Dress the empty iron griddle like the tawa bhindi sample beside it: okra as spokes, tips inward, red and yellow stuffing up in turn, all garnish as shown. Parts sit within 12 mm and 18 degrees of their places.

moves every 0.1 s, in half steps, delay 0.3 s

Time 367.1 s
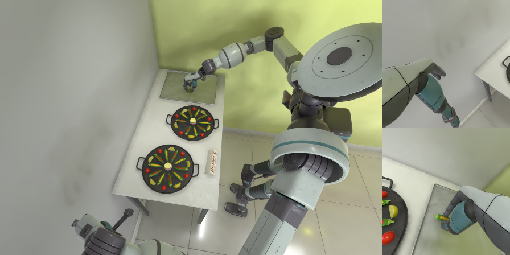C555 R505747514493599489408498539003t522542653i524575655m508554586e639655536 L422691275500600500592500461119t521513652i530370654m506370654e539690228

R481500397500536500500e413526484
R480502399501536498500e404528479
R482502400501536498500e397528473
R481500397501536498500e392528465
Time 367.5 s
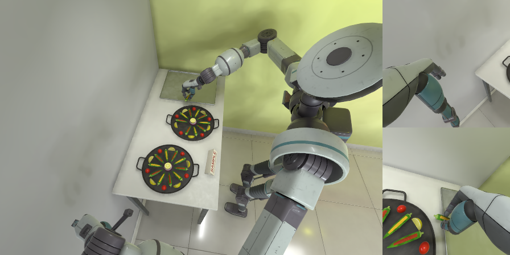C555 R501745492491599491418498557003t522542653i524575655m508554586e627659534 L422692275500600500592500461119t521513652i530370654m506370654e539690228

R481504397501534498500e386532457
R480502395501534498500e385534448
R482504393501532498500e385536439
R481504397501528498500e393534436
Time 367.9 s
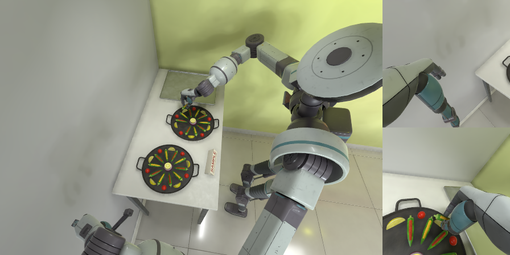C555 R498745472489599493435498576003t522542653i524575655m508554586e607665529 L422692275500600500592500461119t521513652i530370654m506370654e539690228

R484512408501522498500e407534436
R487520431501516498500e431532448
R491524451501508498500e455526462
R497520476501504498500e479516481
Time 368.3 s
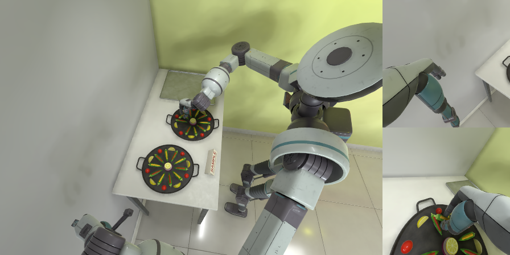C555 R494745450488599495454498589003t522542653i524575655m508554586e584672517 L422692275500600500592500461119t521513652i530370654m506370654e539690228

hold
hold
hold
R501512498
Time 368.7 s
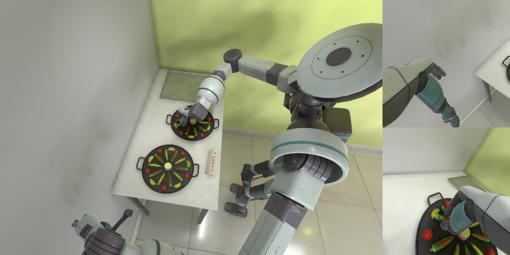C555 R492749439488599497461498592003t522542653i524575655m508554586e574677508 L422692275500600500592500461119t521513652i530370654m506370654e539690228

R501522498
R501532498
R500530500
R502528501
